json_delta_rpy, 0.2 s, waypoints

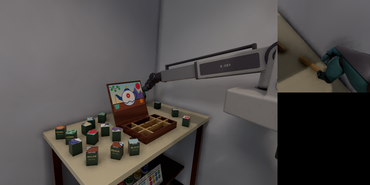R 808 266 49, -1 0 -100, 81 58 -1, 32, tips 14 24 122, 23 71 123, 7 71 122, -9 32 79, -18 32 70. Base. Camera -277 740 390, 90 -38 -22, -38 -92 4

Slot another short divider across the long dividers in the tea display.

{"arm": {"position": {"x": -0.1, "y": 0.0, "z": -5.3}, "grip": 0.30, "thumb": {"thumb_x": 1.0, "thumb_y": 4.0, "thumb_z": 0.0}, "index": {"index_x": 0.0, "index_y": -2.0, "index_z": 0.0}, "middle": {"middle_x": 0.0, "middle_y": -3.0, "middle_z": 0.0}, "ring": {"ring_x": -0.4, "ring_y": -1.0, "ring_z": -1.3}, "little": {"little_x": 0.3, "little_y": 0.1, "little_z": 0.4}}, "base": {"forward": -0.1, "left": -0.1, "turn_left": 0.0}}
